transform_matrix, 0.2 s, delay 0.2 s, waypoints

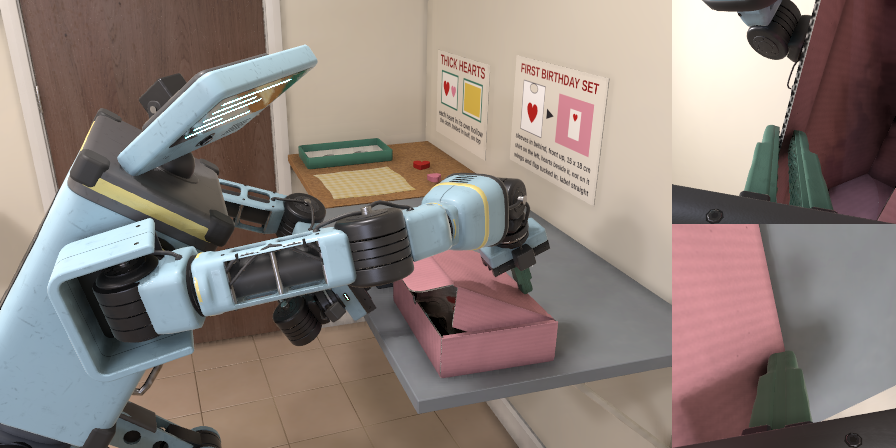R 749 -133 101, 37 14 -92, 93 -1 38, 0. L 512 -71 162, 87 -4 49, 49 -3 -87, 10. Base. Camera 170 -1101 672, 21 90 -37, 97 -24 -4
right matrix: -0.043 0.927 0.374 0.749 0.991 -0.009 0.135 -0.133 0.129 0.376 -0.918 0.101; gripper: 0.000
left matrix: -0.049 0.489 0.871 0.512 -0.999 -0.025 -0.042 -0.071 0.002 -0.872 0.489 0.162; gripper: 0.010
base: 0.000 0.000 0.000

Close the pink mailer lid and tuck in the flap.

right matrix: -0.043 0.930 0.365 0.748 0.991 -0.008 0.136 -0.132 0.129 0.367 -0.921 0.097
left matrix: -0.051 0.486 0.873 0.522 -0.999 -0.030 -0.042 -0.071 0.006 -0.874 0.487 0.152; gripper: 0.017
